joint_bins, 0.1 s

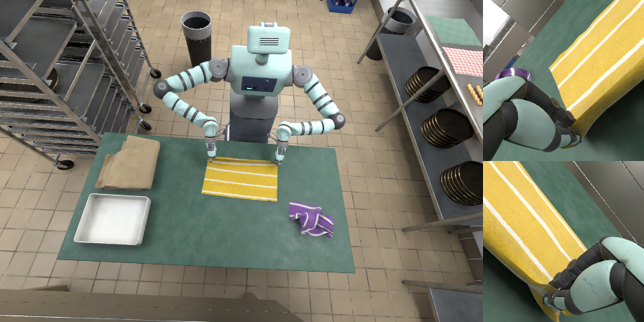R joints 76 79 -81 128 55 -71 104, 500 -231 44, 7 0 -100, 100 4 7, 0, tips 14 29 106, 18 42 105, 3 43 105. L joints 70 56 -67 125 63 -100 116, 500 129 45, 7 0 -100, -100 0 -7, 0, tips 11 -32 105, 18 -42 106, 5 -42 105. Torso joints 185. Base. Camera 1029 -127 1147, -43 5 -90, -3 100 7

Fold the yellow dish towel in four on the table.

125 127 127 130 126 126 131 0 128 128 128 128 128 128 128 128 128 126 127 127 129 127 128 129 0 128 128 128 128 128 128 128 128 128 128 128 128 128
